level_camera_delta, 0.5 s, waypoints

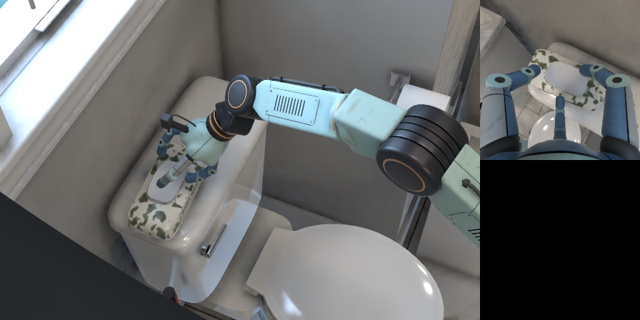R -175 1186 869, -64 77 -4, 34 33 88, 70, tips 0 -43 146, 37 22 147, -37 22 147. Camera 2077, -3 80 60, 100 4 0

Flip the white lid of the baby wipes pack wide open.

R493515501500499500501t500500500i500500500m500500500
